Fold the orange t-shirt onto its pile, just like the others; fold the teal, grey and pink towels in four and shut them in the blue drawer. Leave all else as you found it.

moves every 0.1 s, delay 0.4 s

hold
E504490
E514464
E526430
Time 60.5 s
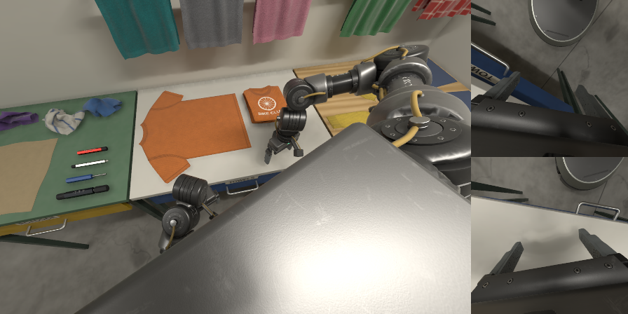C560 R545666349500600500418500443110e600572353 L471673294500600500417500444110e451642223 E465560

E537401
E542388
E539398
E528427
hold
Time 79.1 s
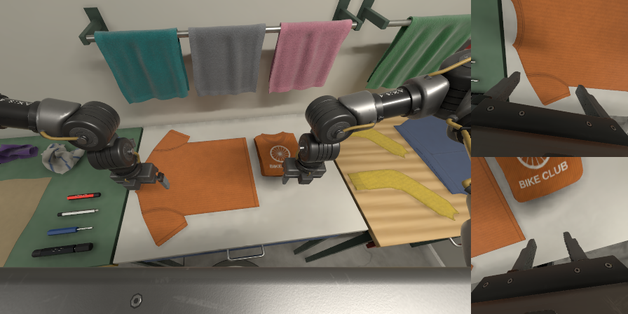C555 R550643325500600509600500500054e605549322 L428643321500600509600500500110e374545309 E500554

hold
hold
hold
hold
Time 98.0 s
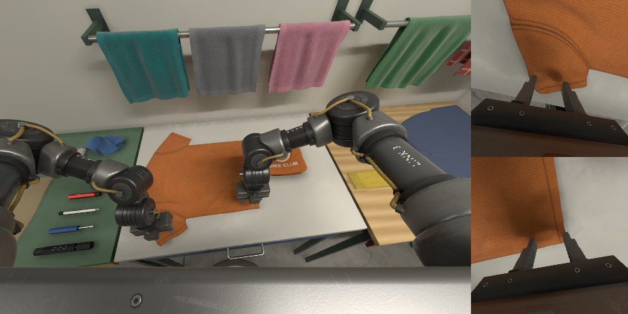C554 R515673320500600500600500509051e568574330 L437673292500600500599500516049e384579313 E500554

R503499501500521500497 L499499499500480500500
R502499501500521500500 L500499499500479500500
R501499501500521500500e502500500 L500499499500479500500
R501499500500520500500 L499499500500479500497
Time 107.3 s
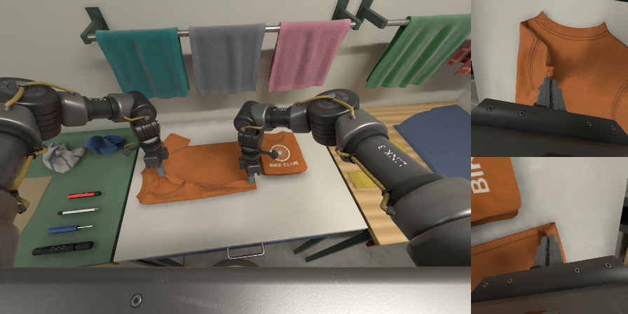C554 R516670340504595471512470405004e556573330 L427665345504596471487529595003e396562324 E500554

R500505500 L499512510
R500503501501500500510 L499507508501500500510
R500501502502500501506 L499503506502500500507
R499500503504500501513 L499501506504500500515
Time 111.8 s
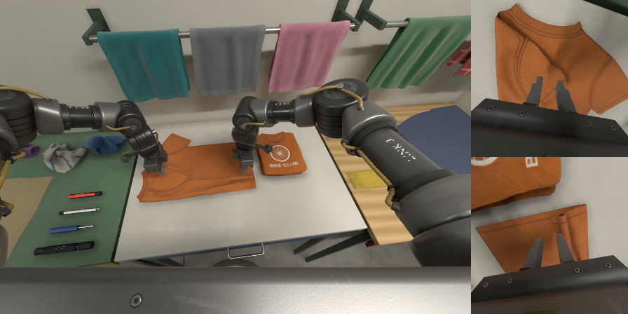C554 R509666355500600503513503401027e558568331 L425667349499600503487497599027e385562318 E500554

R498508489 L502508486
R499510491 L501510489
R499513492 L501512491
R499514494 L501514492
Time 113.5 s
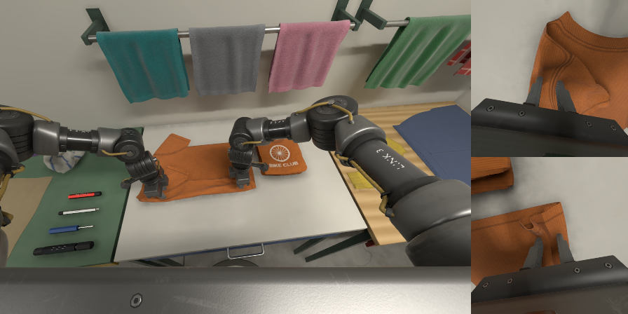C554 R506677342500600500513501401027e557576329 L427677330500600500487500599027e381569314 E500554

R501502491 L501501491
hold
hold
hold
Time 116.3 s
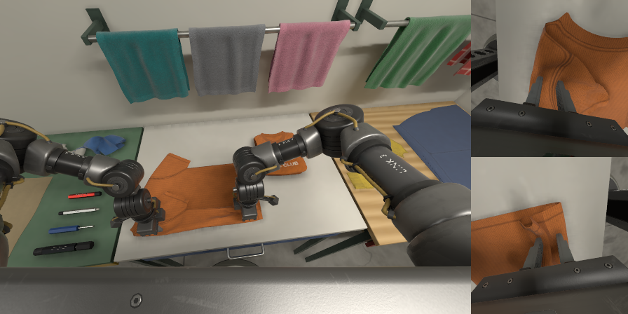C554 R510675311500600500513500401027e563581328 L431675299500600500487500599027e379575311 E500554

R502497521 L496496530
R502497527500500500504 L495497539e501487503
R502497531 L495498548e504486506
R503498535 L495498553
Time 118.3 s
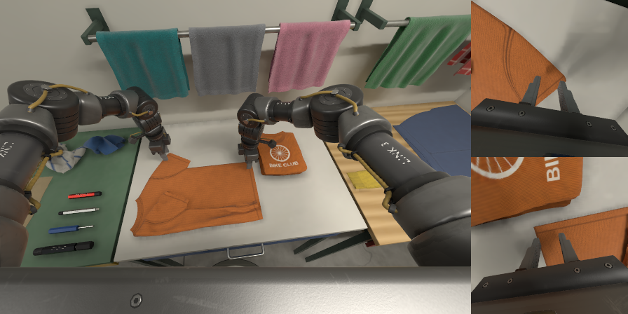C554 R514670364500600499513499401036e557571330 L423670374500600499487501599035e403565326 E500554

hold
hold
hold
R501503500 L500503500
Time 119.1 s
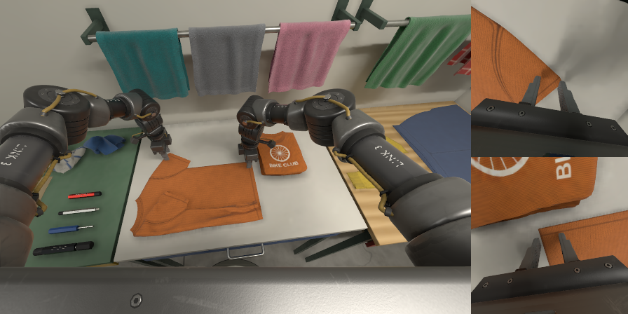C554 R515673366500600500513500401036e554573329 L422673376500600500487500599035e406568327 E500554

R502508499 L499508500
R501505499
R500501500500500500495 L500502500500500500496
R500502499 L500501499
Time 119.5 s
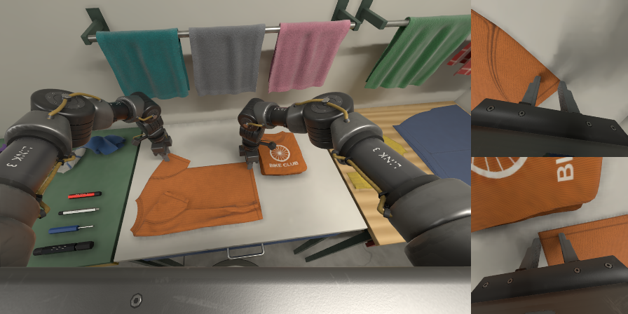C554 R516676366500600500513500401036e554575329 L422676376500600500487500599035e407571327 E500554

R500502498500500500490 L500501499500500500490
R501501497 L500501498
R501501498500500500495 L500501498500500500496
R501501498 L500501498
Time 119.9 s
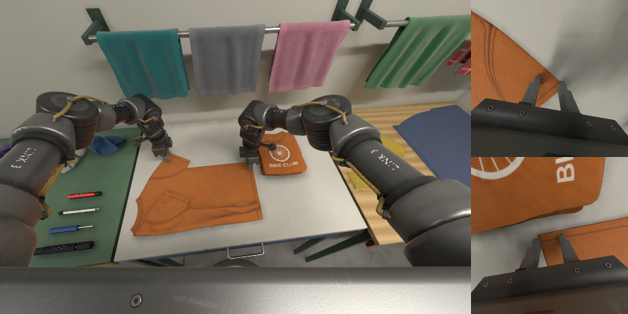C554 R516677366500600500513500401036e554576329 L422677376500600500487500599035e408572327 E500554

R501501498500500500495 L500501497500500500495
R501501497
R501501497500500500495 L500501497500500500494
R500501497e500497501 L501501498
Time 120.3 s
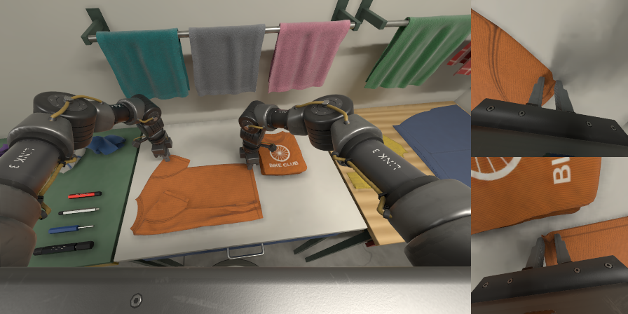C554 R516677365500600500513500401021e555576329 L422677375500600500487500599021e407572327 E500554

R500501498500500500497 L501501498500500500497
R500501497 L501501498
R501502497500500500495 L500501497500500500495
R501502497 L500501497
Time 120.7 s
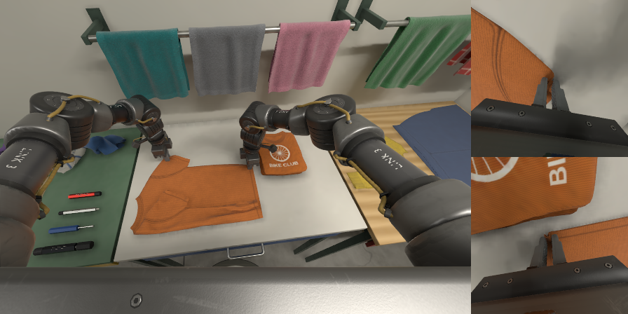C554 R516677364500600500513500401011e556576329 L422677374500600500487500599010e406572326 E500554

R500502497 L500501498
hold
L500501499
hold
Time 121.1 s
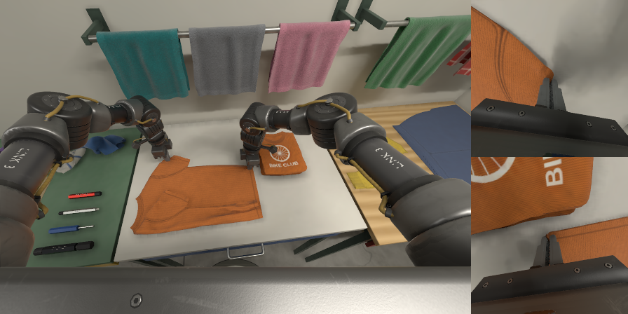C554 R517677363500600500513500401004e556575330 L422677374500600500487500599003e405572326 E500554

hold
hold
R501498498502500500500 L501494497501500501500
R501494497504500500500 L501486494503500501500e484483497
R501492497505500501500 L502480491505500501500
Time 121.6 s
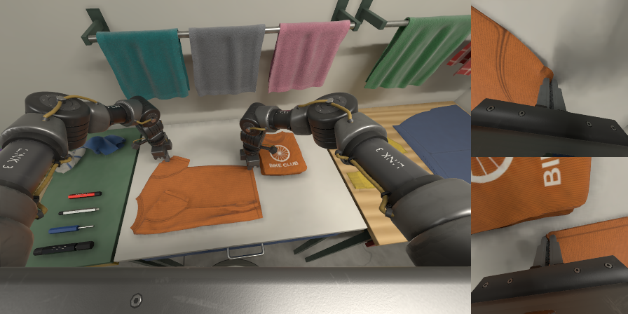C554 R516677362500600500513500401004e557575330 L422677373500600500487500599003e405571326 E500554

R500491497505500501500 L501479489505500500500
R501492496505500501500 L502481487505500500500
R500492496505500500500 L502483487505500500500
R501494496505500500500 L502484485506500501500
R500494496506500501500 L503484483506500501500
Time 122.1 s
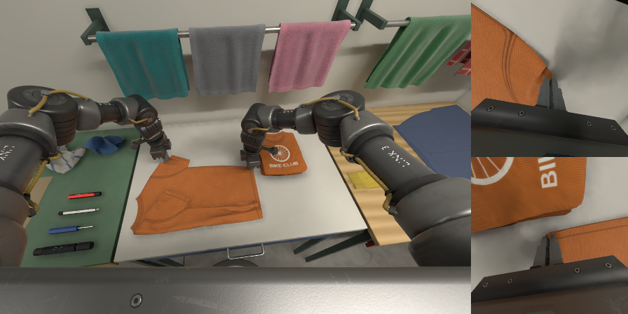C554 R517676361500600503513503401004e561574330 L422674371499600503487497599003e400566324 E500554

R501495494507500501500 L503483480507500501500
R501494493508500501500 L503483477507500501500
R501495493507500501500 L503484474507500501500
R501495493507500501500 L504485474507500501500
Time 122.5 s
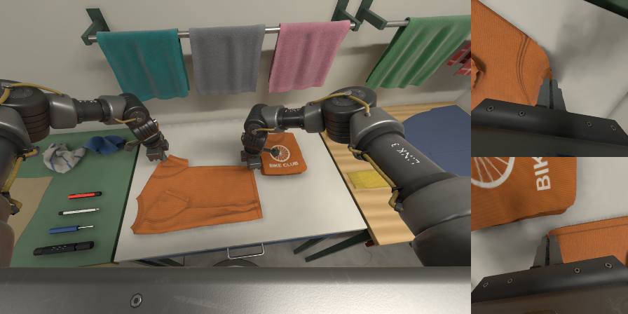C554 R517673360499599511513511401004e565572331 L423666366499599511487489599003e390561321 E500554

R501496493507500501500 L504487474507500501500
R501497492507499501500 L504489473507500501500e491494493
R502498493507500501500 L503492473507500501500e492495495
R502498493508500501500 L504494474507500501500
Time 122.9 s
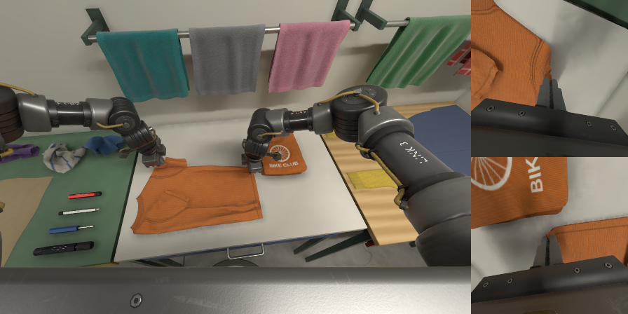C554 R517671358498598520513520403004e570571331 L424660358497598520487480597003e382557317 E500554

R501499493508500501500 L504498475506500501500
R500499494507500501500 L504501475507500501500
R501501494507500501500 L503505476507500501500
R501501494507500501500 L503507476507500501500
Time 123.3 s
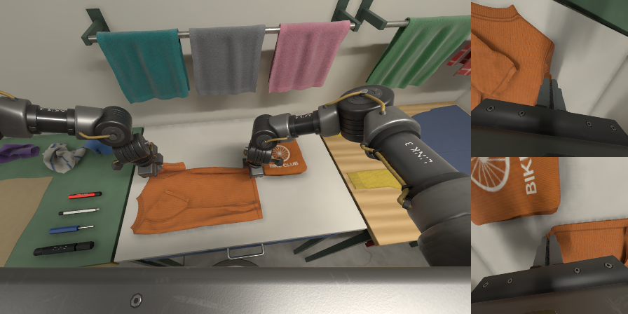C554 R518669355496595530513530405004e573571330 L426655346496595531488469594003e378555314 E500554

R501502494507500501500 L503509476507500501500
R501502495507500501500 L503510476507500501500
R502503495508500501500e499505499 L503513476507500501500
R501503495508500501500 L503515477507500502500e527527514
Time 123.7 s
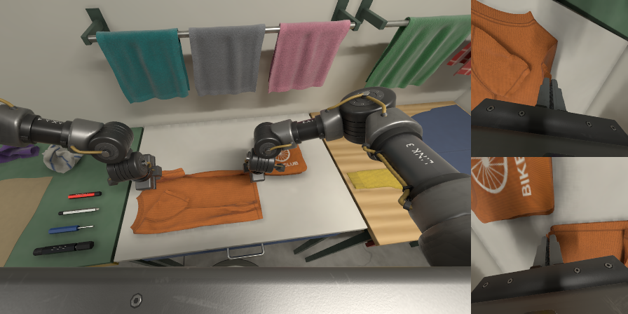C554 R518669352495592539512540409004e575572330 L427655337495592540488460591003e377557313 E500554

R500503496506500501500 L503515480506500502500e536526518
R500503496505500501500 L503514484505500501500e551517523
R501503497504500501500 L502514486504500501500e575512532
R501502497503500500500 L501510491503500500500e577507527
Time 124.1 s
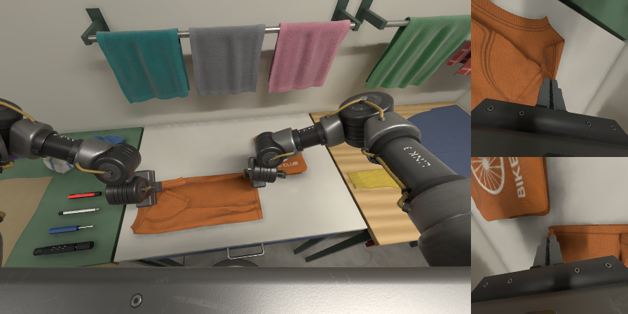C554 R518670350494587548512549413004e575575329 L428659327494587548488452587003e381565315 E500554

R501501499502500500500 Le550504515
hold
hold
hold
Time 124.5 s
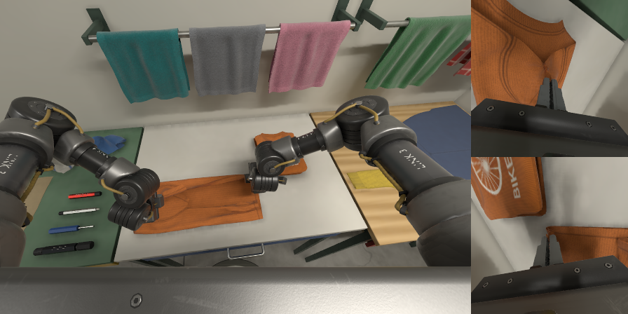C554 R519671348493583555511555417004e575577329 L429664320493584554489445583003e400573324 E500554

hold
hold
R502500500
hold
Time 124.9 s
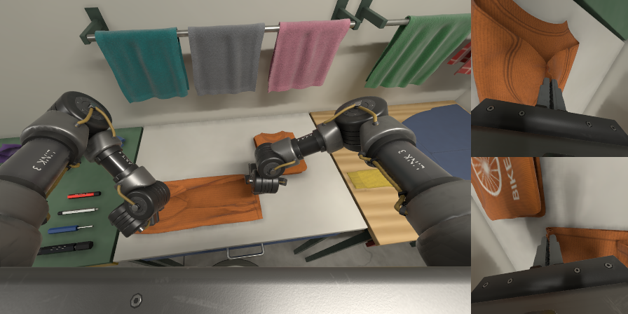C554 R518671348492582556511557418004e574577329 L429665319493583555489444582003e412573328 E500554

hold
R500500500 L500500500
hold
hold
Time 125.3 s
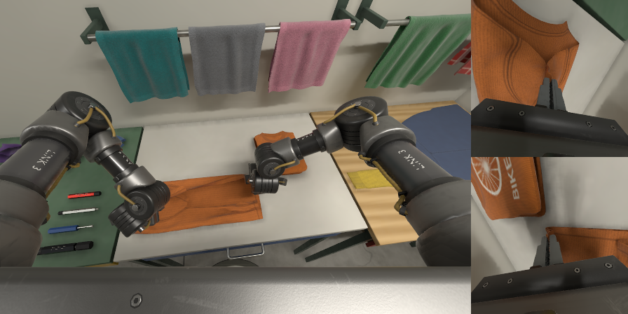C554 R518671348493582556511557418004e574577329 L429665319493583555489444582003e412573328 E500554

hold
hold
hold
hold
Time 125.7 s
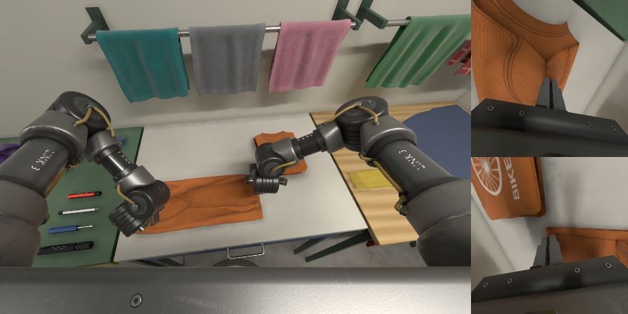C554 R519671348493582556511557418004e575577329 L429665319493583555489444582003e412573328 E500554

hold
hold
hold
hold
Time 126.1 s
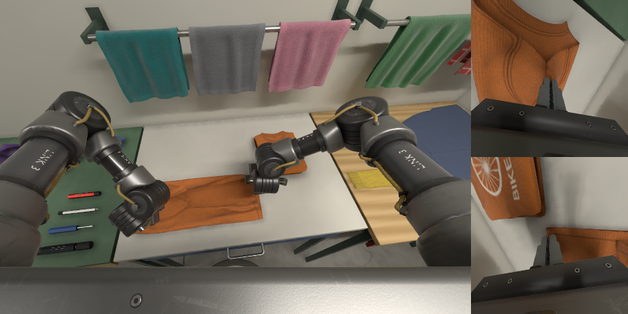C554 R519671348493582556511557418004e575577329 L429665319493583555489444582003e412573328 E500554

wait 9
R500501499498500500500 L499506492496499500500e467501487
R500503498497500500500 L501510487493500500500e437504476
R500504497496500499500 L502512485490500499500e429507468
R499505497495500499500 L503511485488501497500e441507466
R500505497494500499510 L504510483485500497510e453508471
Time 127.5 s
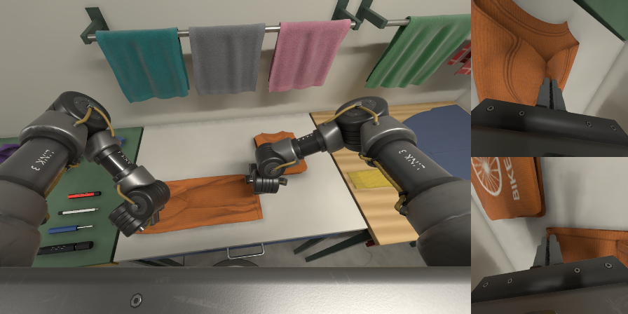C554 R519671348493583556511556418004e574577329 L429665319493583555489444582003e412573327 E500554

R502504497493500499506 L505507486485501497506e468504478
R502502496491500499509 L505502490489501498511
R501501495490500499500 L502501493492500498500
R501499496490500499518 L501500494493500498513
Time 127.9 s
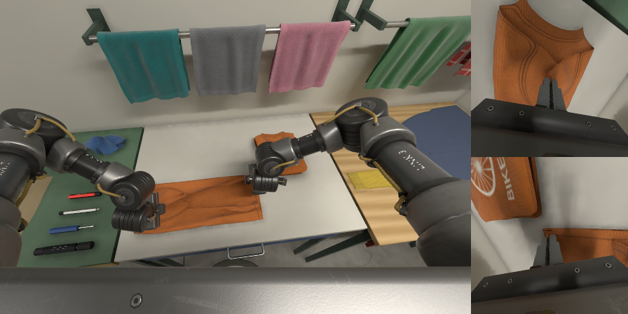C554 R519673347493586551511551415004e575577329 L430671314493590543488457589003e390576318 E500554

R501499495491500499500 L500500495493500499500
R501499494491500499500 L501499495494500499500
R501501492490500499500 L501499493494500499500
R502501490490500498500 L502500490494500499500
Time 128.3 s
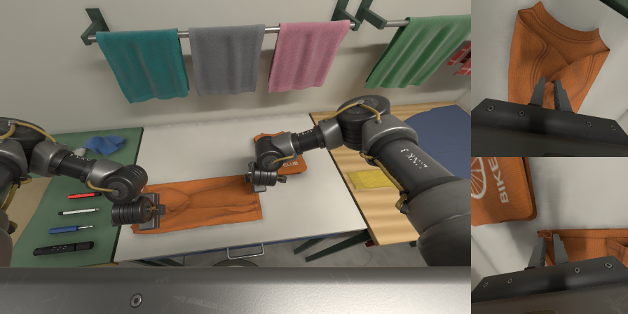C554 R519674346494591541512542410016e575576329 L431672310496595530488470594018e381576312 E500554

R502501486490500498500 L502501487494500499500
R502501483490500499500 L502501483494500499500
R503502481490500499500 L502500481494500499500
R503502480491500499500 L503500481494500500500
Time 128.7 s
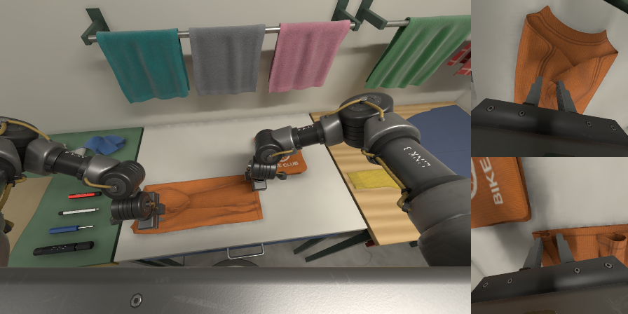C554 R520674343496596528512528405028e575575329 L431672307497598520487479597028e380575312 E500554

R503500481492500499500 L503500483495500500500
R503497483493500499500 L502499484495500500500
R502494484494500499500e499493502 L502496485495500499500
R501491485495500499500e499492502 L502495486495500499500
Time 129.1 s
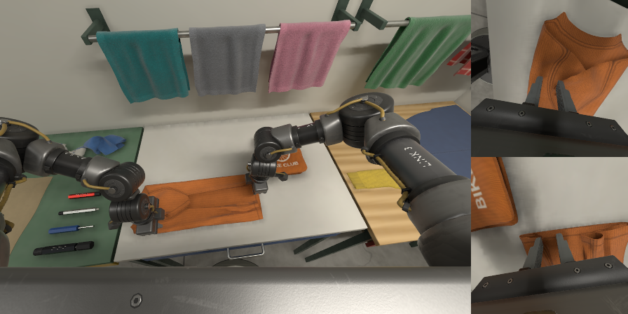C554 R521674336498599515513515402028e575575329 L432672300499599512487488598028e380575312 E500554

R501492488496500499500 L501496490496500499500
R501495494
L500499499
hold
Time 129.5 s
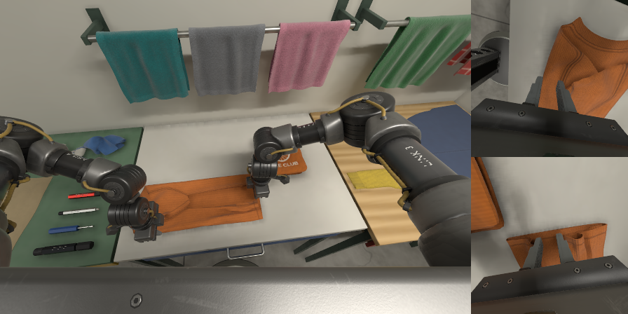C554 R521673330499600506513506401028e575574329 L433671294499600506487494599028e381575312 E500554

hold
hold
hold
hold
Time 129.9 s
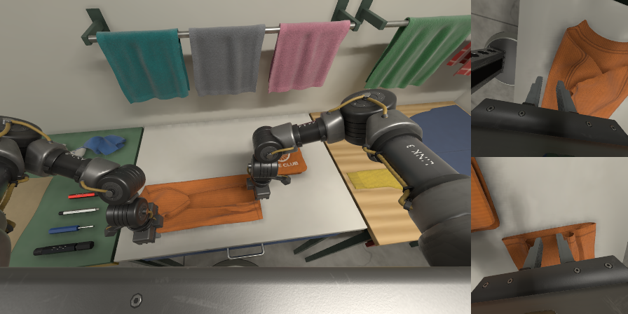C554 R522671327500600503513503401028e575573330 L433670292500600503487497599028e381575312 E500554

R499500499
hold
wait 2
R502496497500493500500 L508493507499507500500
R505491494500486500500 L515487515499514500500
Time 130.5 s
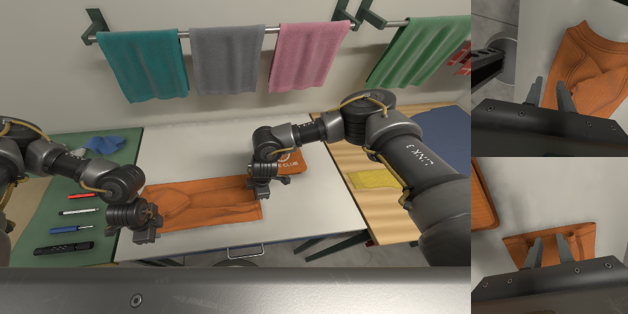C554 R521671327500600503513503401028e575573330 L433670292500600503487497599028e381575312 E500554

R506489493500482500500 L520483521499518500500e523479520
R506491493500481499500 L522485521499518500500e524480519
R504493492500481499500 L524488521498518500500e525485517
R503495491500482499500 L524492521498518500500
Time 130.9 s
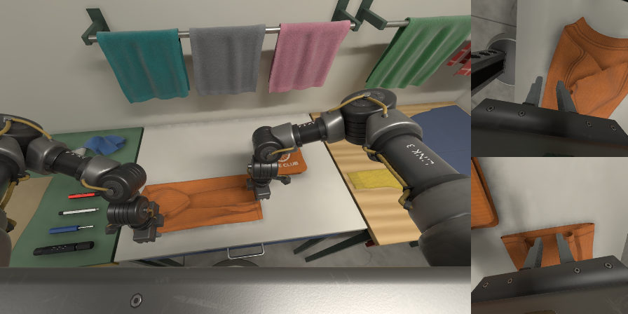C554 R522670326499600503519503402028e575573330 L435669294500600502492498600028e382574313 E500554

R502498490500481499500 L526496524499519500500
R502499491501481499503 L529498526500520500503
R501500491502480499500 L533500528500520500500
R501500490502480499500 L535500530500520500500
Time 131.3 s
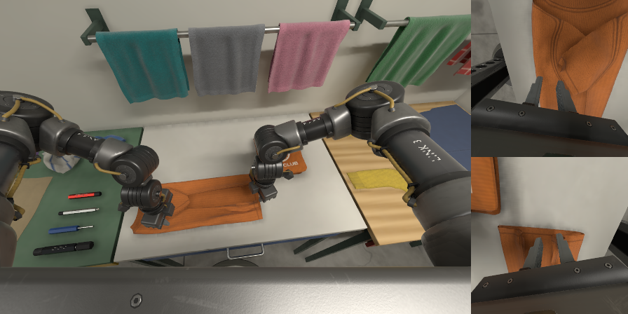C554 R523667324499600503540503408028e576569331 L442664301500600501514499599028e390567320 E500554

R500500489502480499500e492496501 L538500532500520500500
R500499489502480498500 L539499533500520499500
R499499490502480499500 L541499532500520499500
R499500489502480499503 L541500533500520499503
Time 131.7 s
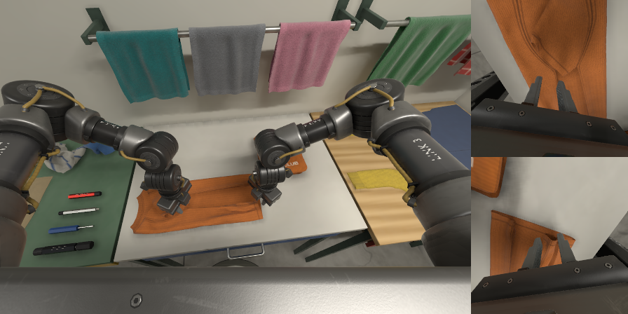C554 R524666320500600505565504424031e576568331 L455663313500600499543501590031e401565326 E500554

R499500490502480499500 L542500531500520500500e545493508
R500500490502480498500 L543499531500520500500
R499500492502480498500 L542499528500520499500
R499500492502480499503 L540499525500520499500
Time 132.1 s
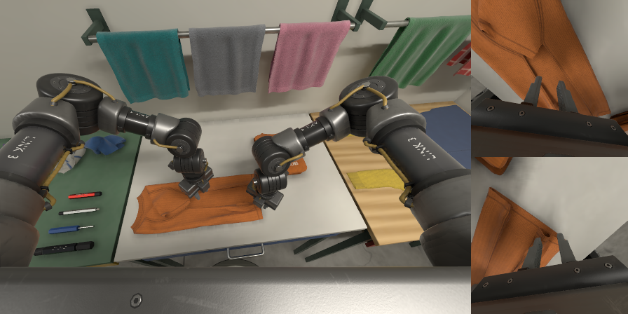C554 R524667316500600507584504445034e573567331 L471663325501600498566501575034e416564330 E500554

R498500493502480499500 L538500522500521499500
R498500494501481499500 L536500519500520500503
R498502496501484499500 L534502516500516500500
R498504497501487499500 L533505513500513499500
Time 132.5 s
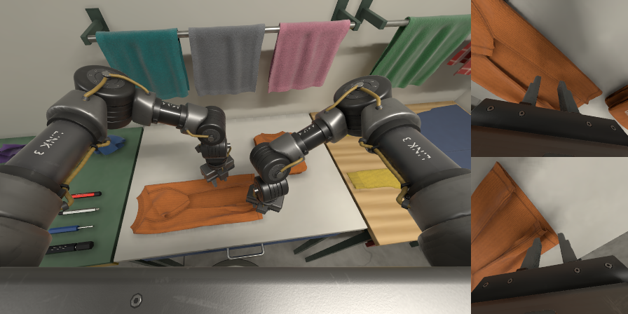C554 R523666312500599510596503471037e569567331 L487663337500600497584501554034e433562333 E500554

R498506497501489499500 L531511511500511499500
R497507497501490498500e490504499 L529515510500511499500
R496509498502490498500e491505500 L529517508500510500500
R497509499502490499500e493505499 L526517507500510500500e536519484
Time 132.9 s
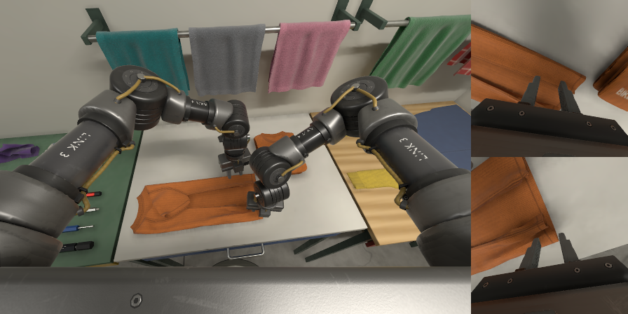C554 R523667310498599512600503495037e568567331 L501663345500600496595501531037e450561331 E500554

R498507499 L518511504e523515488
R500503500500497500500
R499500500
hold
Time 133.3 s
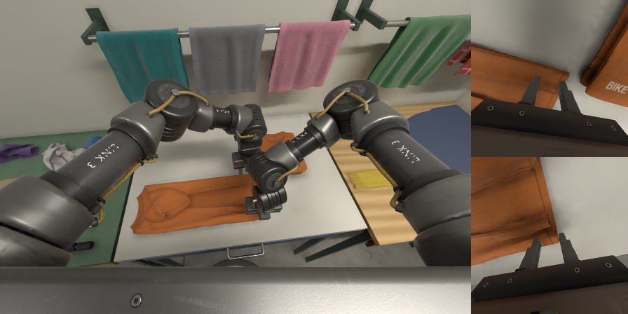C554 R522670309499599513600500509037e565569331 L513669348500600496599501517037e465566327 E500554

L499500500
hold
hold
R499504500 L500504499
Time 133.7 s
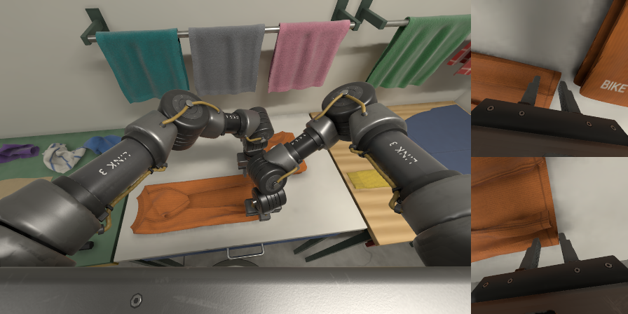C554 R521671309498599514599500513037e565570331 L516671349500600496599500513037e471570324 E500554

R498507500 L499508499
R498509499 L499510499
R498509499 L500509500
R498509499 L501509500e501512495
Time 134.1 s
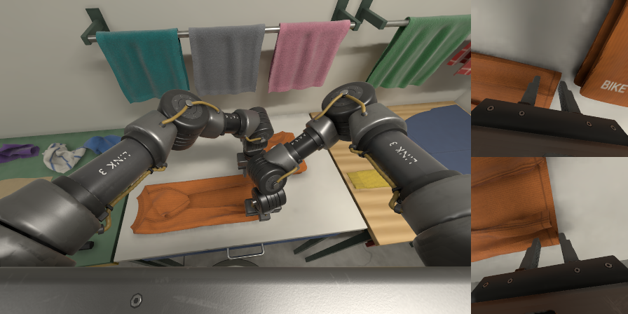C554 R521671309498599514599500513037e565570331 L516671349500600496599500514037e471570324 E500554

R498509500 L500509500
L499506500500500500497
R499502500500500500495 L499503500500500500494
hold
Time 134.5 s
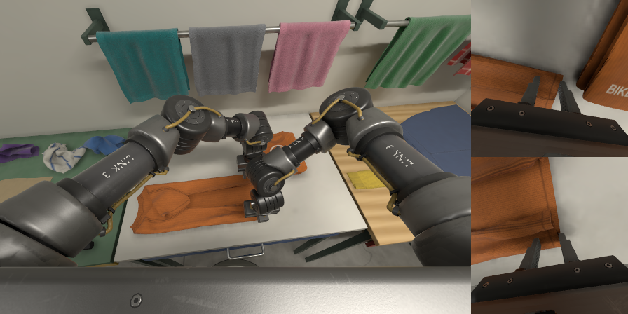C554 R521675309498599514599500513037e564573330 L516675349500600496599500514037e472572323 E500554

R498501500500500500490 L498502500500500500495
R498501500 L497501500
R497501500500500500494 L497501499500500500495
R497501500 L497502499
